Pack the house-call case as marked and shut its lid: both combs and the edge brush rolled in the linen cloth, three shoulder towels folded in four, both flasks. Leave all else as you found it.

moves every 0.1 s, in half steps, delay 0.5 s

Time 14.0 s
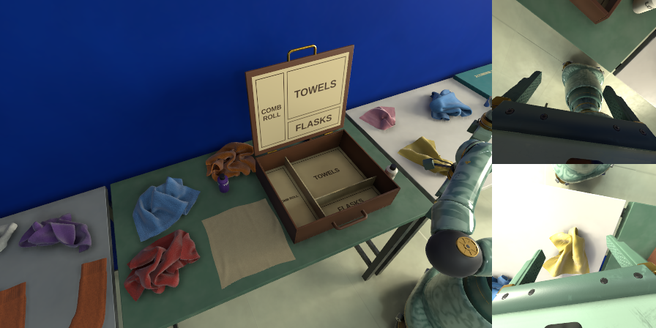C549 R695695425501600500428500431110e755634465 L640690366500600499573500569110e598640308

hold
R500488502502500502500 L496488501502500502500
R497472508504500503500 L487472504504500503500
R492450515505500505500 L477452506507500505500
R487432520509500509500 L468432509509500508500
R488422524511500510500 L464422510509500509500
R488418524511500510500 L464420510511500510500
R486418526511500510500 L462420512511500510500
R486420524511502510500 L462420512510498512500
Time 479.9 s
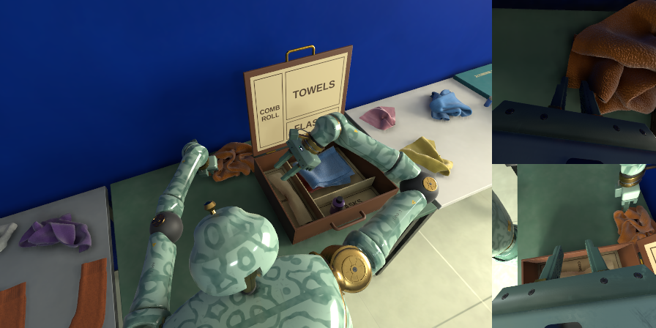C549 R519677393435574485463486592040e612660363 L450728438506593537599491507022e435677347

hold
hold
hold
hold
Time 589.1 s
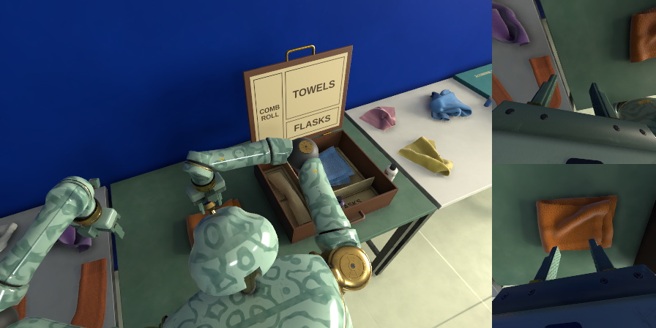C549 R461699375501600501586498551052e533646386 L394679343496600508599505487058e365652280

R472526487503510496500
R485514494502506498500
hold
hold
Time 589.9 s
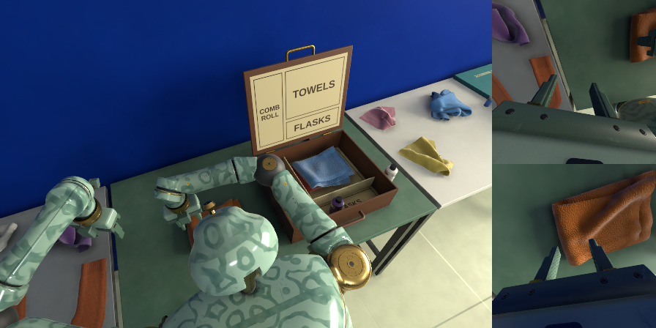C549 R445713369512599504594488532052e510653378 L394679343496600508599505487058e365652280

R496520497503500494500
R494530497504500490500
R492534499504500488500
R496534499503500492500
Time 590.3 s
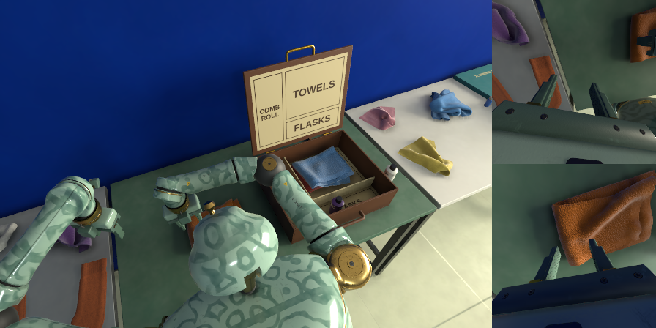C549 R445713369511599504594488532052e510653378 L394679343496600508599505487058e365652280

R498530498503500496500
R502524500
R500520500
R502518498
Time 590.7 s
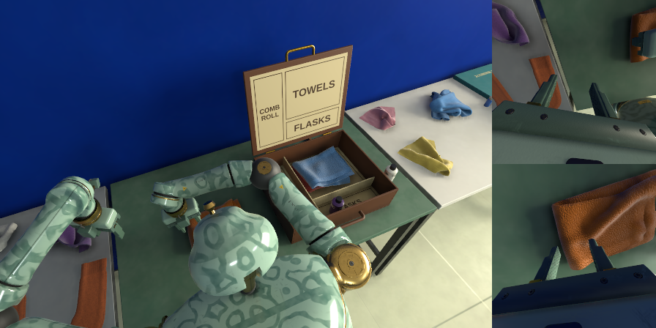C549 R444718369517598505593482532052e507655376 L394679343496600508599505487058e365652280

R502516498
R502510500
R502504500
hold
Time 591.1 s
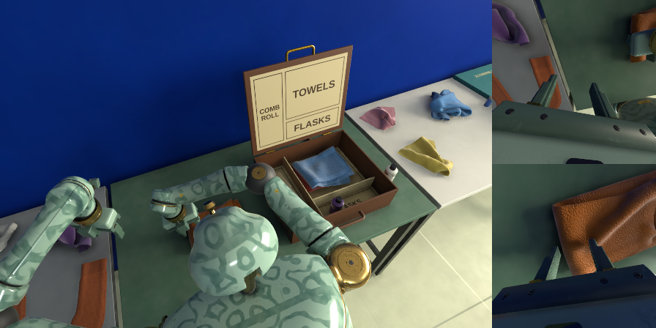C549 R443724369520598507593479531052e503658374 L394679343496600508599505487058e365652280

hold
hold
hold
R502500500500500500494
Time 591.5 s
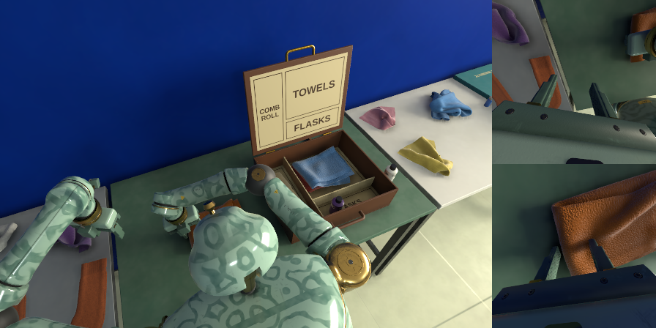C549 R443728369520598507593479532052e503660375 L394679343496600508599505487058e365652280

R502502500500500502500
R502502500500500502495
R502500500498500502500
R502500498498500502495
R502502500500500502500
R502502500500500502494
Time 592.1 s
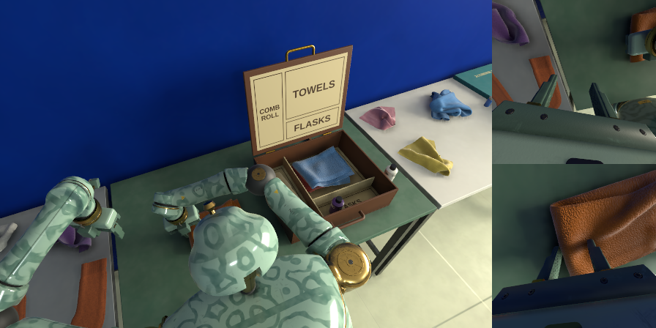C549 R444728369519598507593479531046e503661375 L394679343496600508599505487058e365652280

R502502500500500502500
R502502498499500504495
hold
R502502500500500502494
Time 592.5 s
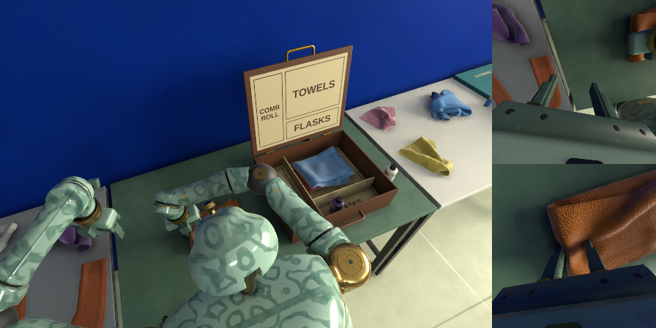C549 R444728369518598506593481532036e504661376 L394679343496600508599505487058e365652280

R502502500498500502500
R502504500498500502497
R502504500500500502500 L500500500
hold
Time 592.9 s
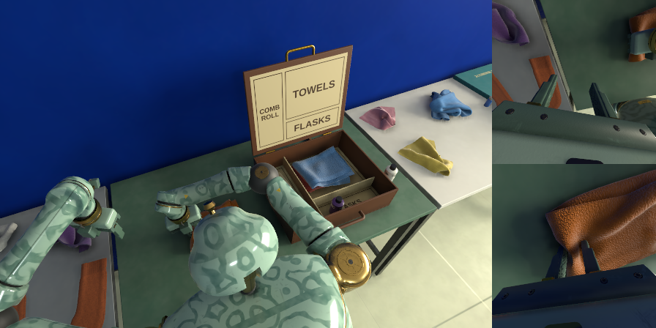C549 R444728369516598506593483532026e506661377 L394679343496600508599505487058e365652280

hold
hold
R502504500500500502492
hold
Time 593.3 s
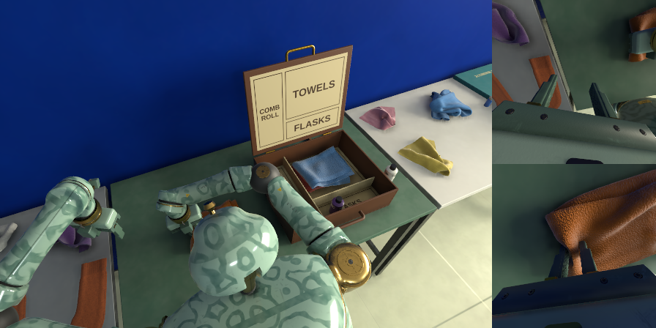C549 R445728369516599505593484532020e506661377 L394679343496600508599505487058e365652280

hold
hold
R500506500500498498493
hold
R500506500500500500500
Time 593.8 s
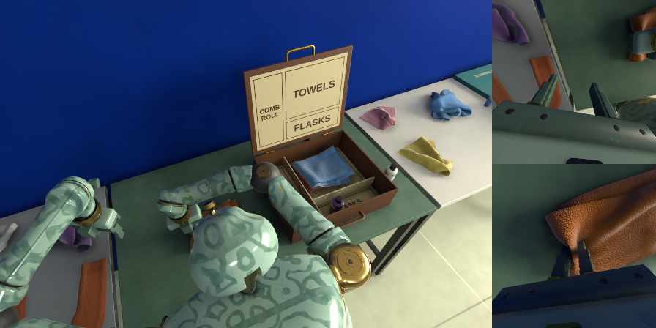C549 R445728369515599505594485532015e507661378 L394679343496600508599505487058e365652280

hold
R502506500500500500494
hold
R500508500500500500495
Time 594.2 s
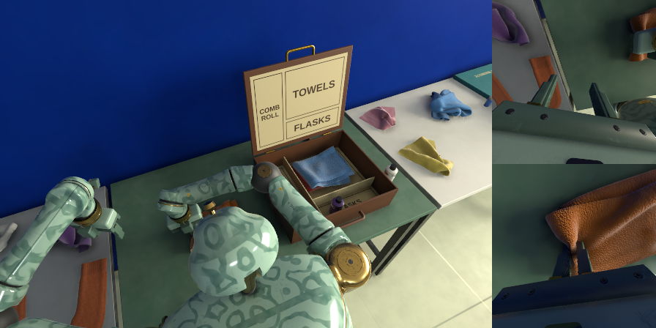C549 R445727369515599505593485532011e507661378 L394679343496600508599505487058e365652280

R500508500500500500495
R500508500500500500495
hold
hold
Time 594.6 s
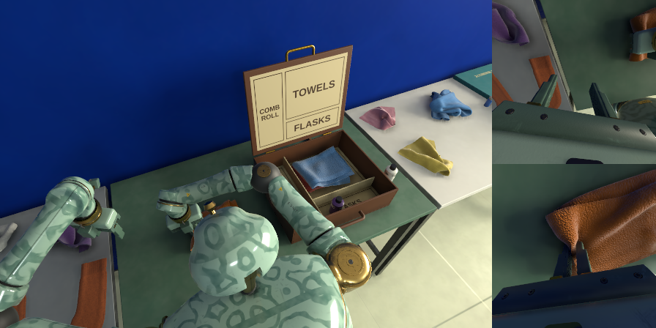C549 R445727369515599505593484532010e507661377 L394679343496600508599505487058e365652280

R500502500
R500498500502500502500
R500490500
R502480500499500504500
R502474498
R504472499499500504500
R504470501
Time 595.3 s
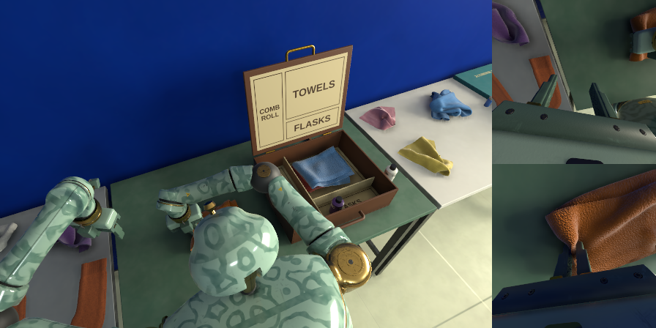C549 R445727369515599504593484532009e507661377 L394679343496600508599505487058e365652280

R506470501498500502500
R506468501
R510466504500500502500
R514464504500500502500
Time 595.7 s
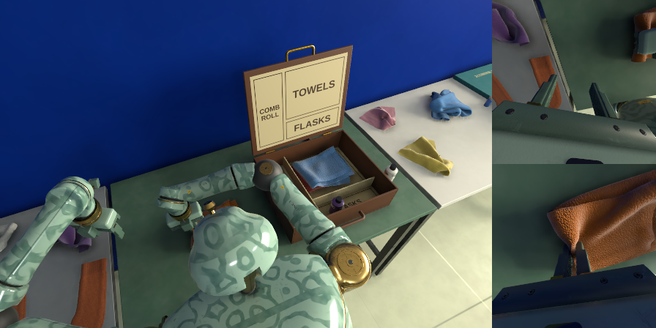C549 R445724369513599504594487532009e509659378 L394680343496600508599505487058e365652280

R515464504500500502500
R517462505500498502500
R519462507500500502500
R517468507
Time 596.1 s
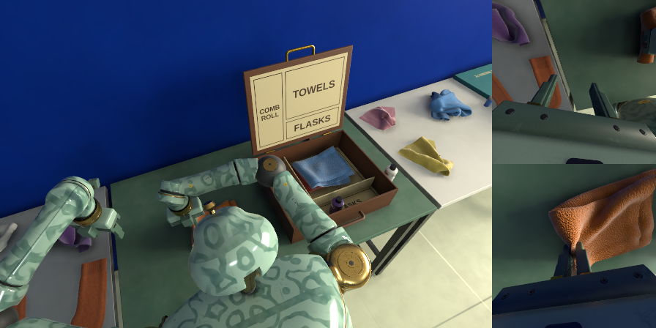C549 R446717370511599503594488532009e511655379 L394679343496600508599505487058e365652280

R514476504498500502500
R508486501
R502496500500500500500
R500500498
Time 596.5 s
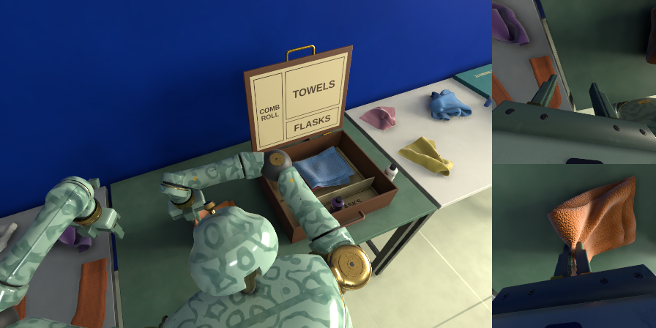C549 R449709371509600503594490532009e515651380 L394680343496600508599505487058e365652280

hold
hold
hold
hold
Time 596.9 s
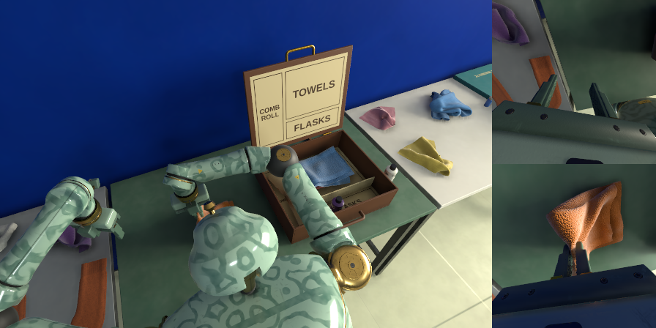C549 R452704372508600502594492532009e519648381 L394679343496600508599505487058e365652280

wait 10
R504492501
R510486504
R515478504500500502500
R519472505
R519470507500500502500
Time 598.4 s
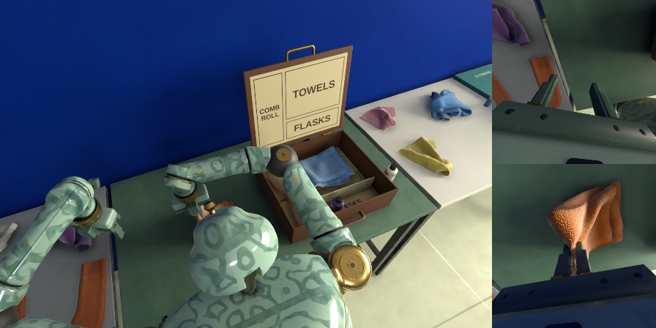C549 R452705372508600503594491532009e519648381 L394680343496600508599505487058e365652280

R519472507
R521472507500500502500
R521470505
R519470505498500502500
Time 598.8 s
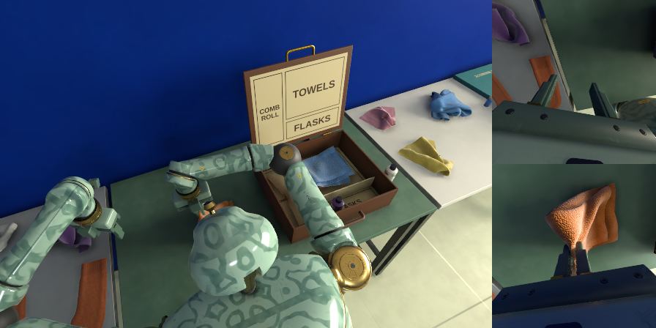C549 R454701373507600503594492532009e521646381 L394680343496600508599505487058e365652280

R517472505
R515478506
R512484504e512498504
R508490501
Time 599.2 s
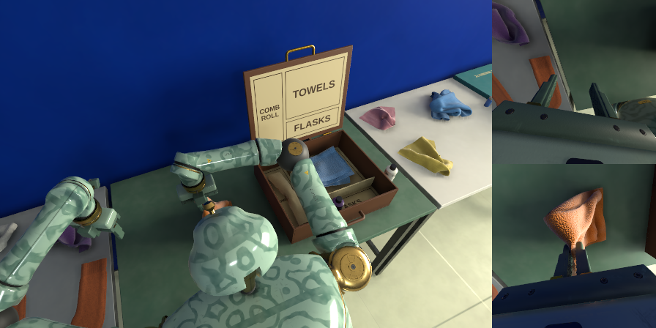C549 R458695375506600502594494532009e526643382 L394680343497600508599505487058e365652280

hold
hold
hold
R500498500500500502500
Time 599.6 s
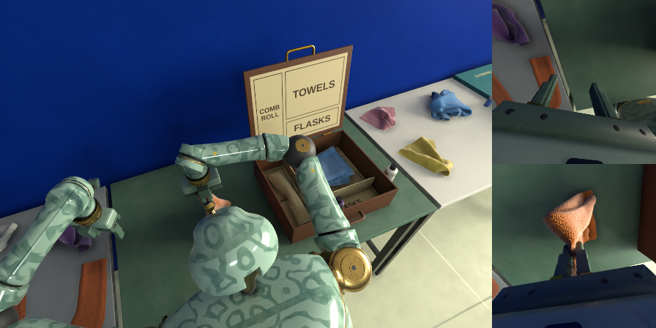C549 R462690376505600501594494532009e530640382 L394680343496600508599505487058e365652280

hold
hold
hold
hold
hold
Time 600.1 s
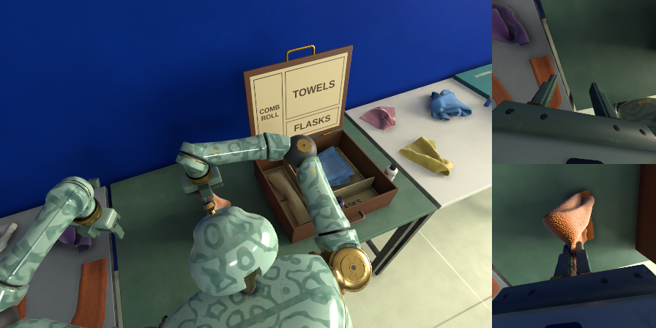C549 R462689376505600501594494532009e531640383 L394680343496600508599505487058e365652280

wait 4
R504492499
R508482501502500500500
R512470504502500502500
R517464505502498502500
R521460507502498502500
R521460507
R521460507502498502500
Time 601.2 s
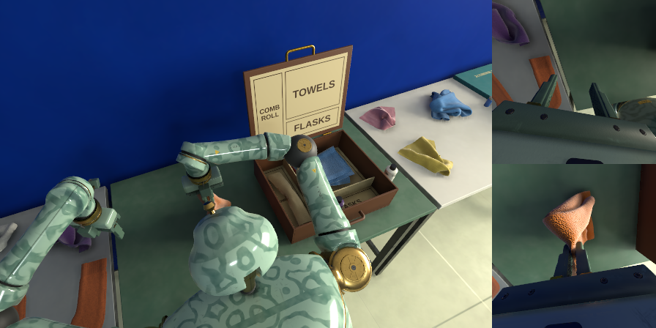C549 R462689377505600501594495532009e531640383 L394680344496600508599505487058e365652280

R523458508
R525458508502500500500
R527456510504500501500
R527454510
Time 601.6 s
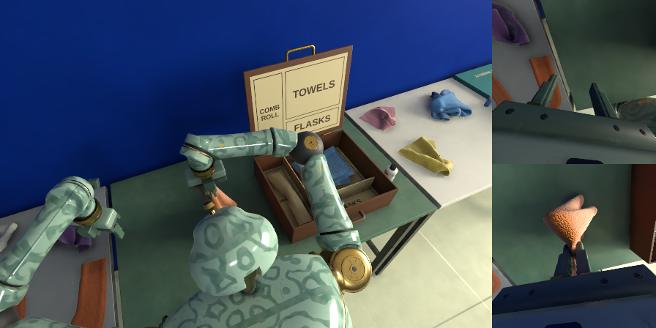C549 R466682378503600503594496533009e535636382 L394680343496600508599505487058e365652280

R529450511504498501500
R530446513504498501500
R532444513504500501500
R534446514504500501500
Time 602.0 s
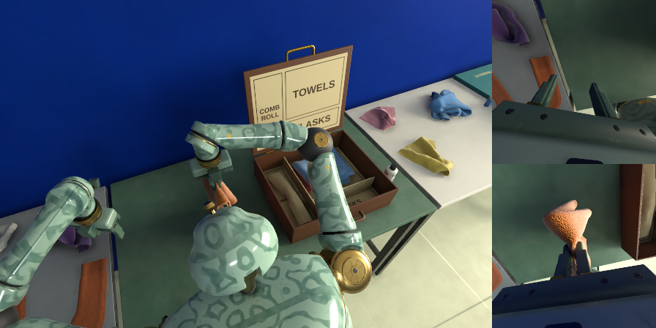C549 R470673380502600504594496534009e540631380 L394680343496600508599505487058e365652280

R536450516504498501500
R538458516504498499500
R540466516504500499500
R540478518504500501500
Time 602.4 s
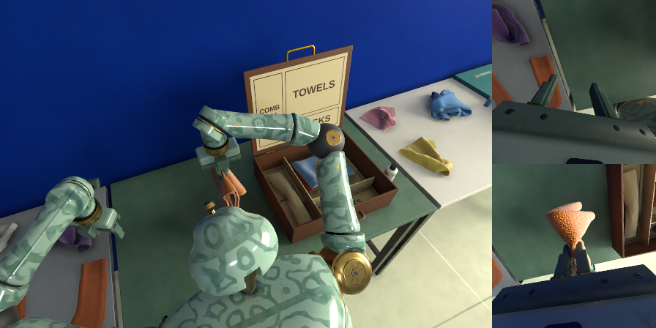C549 R476663383501600507594496534009e546625377 L394680343496600508599505487058e365652280

R544486519504498501500
R547492522
R551496522
R554496527502500498500
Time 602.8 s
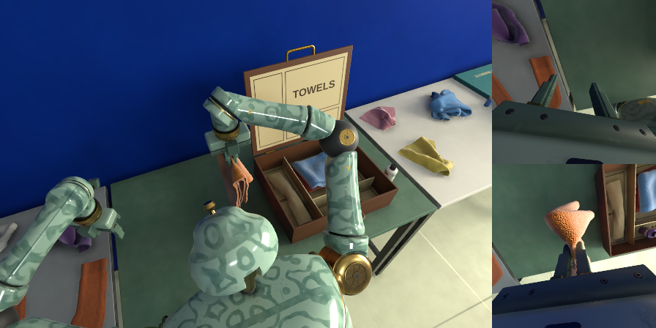C549 R484652386501600509594496535009e552619372 L394680343496600508599505487058e365652280

R558496530
R562496530502500498500
R566496531
R568496531502500498500
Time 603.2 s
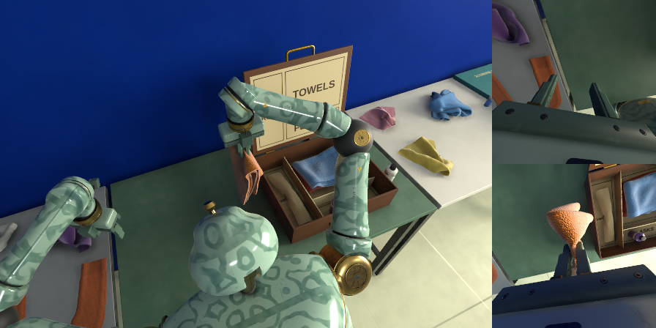C549 R493649391501599512593495535009e560618371 L394680343497600508599505487058e365652280

R566496533
R566496533502498498500
R565496535
R566498533502500498500
